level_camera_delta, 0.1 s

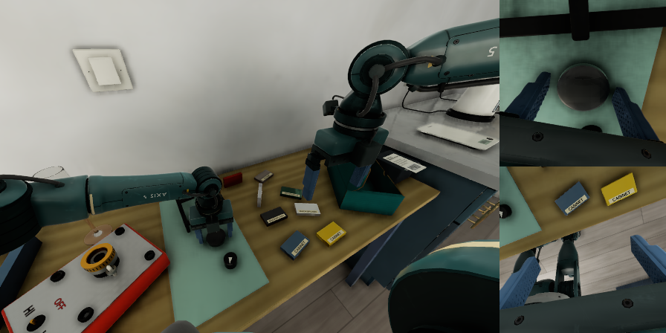R 169 233 269, 0 100 0, 94 0 33, 110. L -103 474 318, 0 100 0, 97 0 25, 75. Base. Camera 493, 0 57 82, 100 0 0

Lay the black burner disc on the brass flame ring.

R500500500 L500499500500501500460 B500500500
